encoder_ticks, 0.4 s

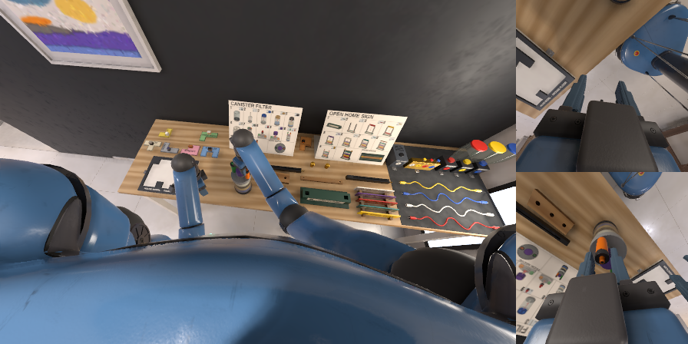R joints -40 25 85 0 -110 167, 460 109 243, 0 0 -100, -81 59 0, 32. L joints 18 -8 120 0 -112 -69, 362 306 201, 0 0 -100, -78 -62 0, 56. Torso joints 791. Base. Camera 93 8 947, 46 6 -89, 13 -99 0
1587,2336,3010,2048,799,3944,32,2250,1960,3408,2049,775,1259,56,791,0,0,2048

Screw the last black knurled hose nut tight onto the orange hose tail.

1587,2337,3008,2048,799,3449,32,2250,1960,3409,2049,775,1259,56,791,0,0,2048
